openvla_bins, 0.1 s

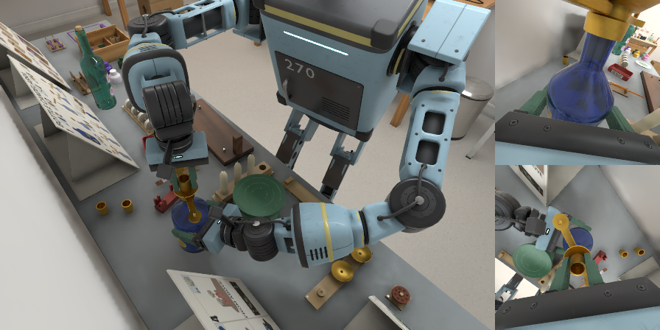R -134 39 692, -1 67 74, -98 14 -14, 26. L -143 131 800, -82 -12 55, 49 -65 59, 89. Base. Camera 776, 2 -67 -74

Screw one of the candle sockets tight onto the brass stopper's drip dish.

128 128 128 126 156 160 40 128 128 128 128 128 128 183 128 128 128
